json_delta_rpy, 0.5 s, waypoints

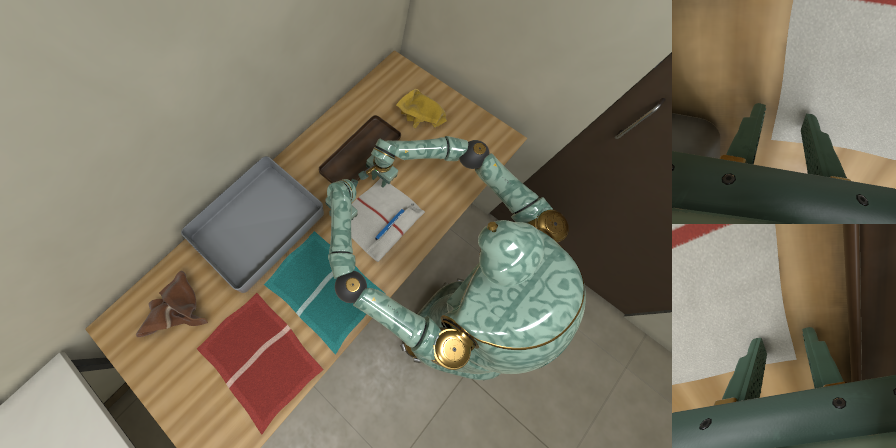R 686 -89 18, 0 0 -100, 100 2 0, 37. L 685 123 20, 0 2 -100, -100 -1 0, 37. Base. Camera 379 428 1180, 25 -22 -94, -72 -70 -2

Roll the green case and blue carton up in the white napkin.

{"right": {"position": {"x": -0.1, "y": 0.2, "z": -9.4}, "rotation": {"roll": 0.1, "pitch": 0.0, "yaw": 0.0}}, "left": {"position": {"x": -0.3, "y": -0.2, "z": -8.6}, "rotation": {"roll": 0.0, "pitch": -0.1, "yaw": 0.0}}}
